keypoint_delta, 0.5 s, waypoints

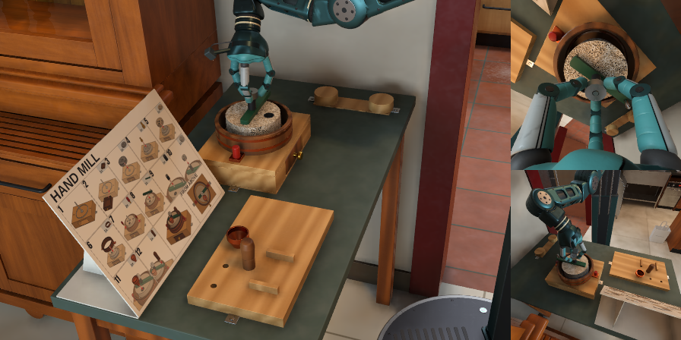R -58 794 1472, 0 100 0, 21 0 98, 30, tips 0 -24 153, 20 12 153, -20 12 154. Base. Camera 1785, -3 57 82, 100 6 0

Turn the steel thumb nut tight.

R500500500482501539522500463t500521490i474486485m526485484 B500500500
